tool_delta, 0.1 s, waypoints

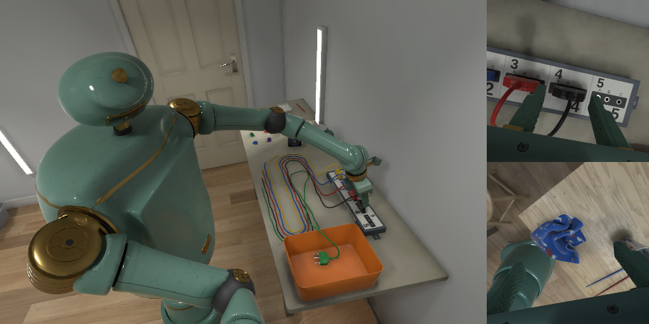R -62 632 22, 0 100 0, -24 0 -97, 110. L 338 762 733, 25 97 4, 14 0 -99, 54. Base. Camera 839, -8 59 80, 99 14 0

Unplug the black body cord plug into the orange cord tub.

R500500500 L491502531501501500500 B500500500
